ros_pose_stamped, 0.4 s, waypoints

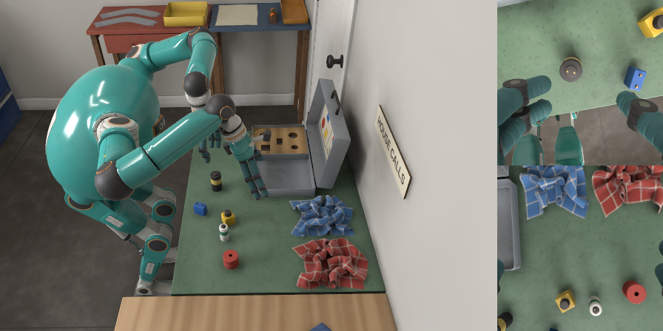R 508 -421 245, 40 -1 -92, -5 -100 0, 126, tips 0 -75 146, 12 74 147, -12 74 147. L 364 -228 183, 11 -4 -99, -28 -96 1, 55, tips 0 40 146, 12 -32 147, -12 -32 147. Base. Camera 461 -1264 1014, 1 75 -66, 100 -4 -2
right_pose: {position: {x: 0.5075, y: -0.4206, z: 0.2453}, orientation: {x: 0.978, y: -0.023, z: 0.206, w: 0.003}}
right_gripper: {position: 0.1261}
right_thumb: {thumb_x: 0.0000, thumb_y: -0.0749, thumb_z: 0.1456}
right_index: {index_x: 0.0115, index_y: 0.0737, index_z: 0.1467}
right_middle: {middle_x: -0.0115, middle_y: 0.0737, middle_z: 0.1467}
left_pose: {position: {x: 0.3637, y: -0.2278, z: 0.1830}, orientation: {x: 0.989, y: -0.140, z: 0.055, w: 0.012}}
left_gripper: {position: 0.0551}
left_thumb: {thumb_x: 0.0000, thumb_y: 0.0400, thumb_z: 0.1461}
left_index: {index_x: 0.0115, index_y: -0.0322, index_z: 0.1470}
left_middle: {middle_x: -0.0115, middle_y: -0.0322, middle_z: 0.1470}
base: {forward: 0.0000, left: 0.0000, turn_left: 0.000}

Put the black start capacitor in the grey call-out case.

right_pose: {position: {x: 0.5074, y: -0.4207, z: 0.2454}, orientation: {x: 0.978, y: -0.022, z: 0.206, w: 0.002}}
right_index: {index_x: 0.0115, index_y: 0.0736, index_z: 0.1468}
right_middle: {middle_x: -0.0115, middle_y: 0.0736, middle_z: 0.1468}
left_pose: {position: {x: 0.3306, y: -0.2912, z: 0.1239}, orientation: {x: 0.980, y: -0.183, z: 0.078, w: 0.018}}
left_gripper: {position: 0.0412}
left_thumb: {thumb_x: 0.0000, thumb_y: 0.0329, thumb_z: 0.1459}
left_index: {index_x: 0.0115, index_y: -0.0295, index_z: 0.1470}
left_middle: {middle_x: -0.0115, middle_y: -0.0295, middle_z: 0.1470}
base: {forward: -0.0002, left: -0.0002, turn_left: 0.000}
